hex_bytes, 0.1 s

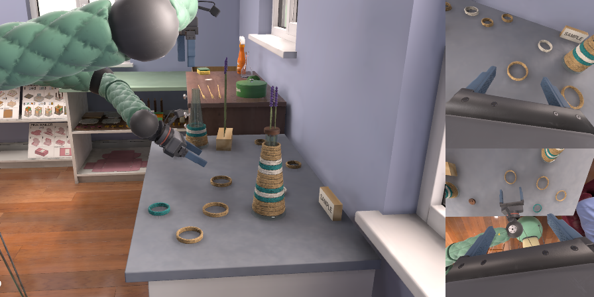R -105 161 1230, 0 100 0, 31 0 -95, 110. L -72 476 1280, 80 58 17, 20 1 -98, 95. Base. Camera 574, 0 33 94, 100 0 0

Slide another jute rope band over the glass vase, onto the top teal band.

8008008008008008000007F493683C7AD7FD841237800800800
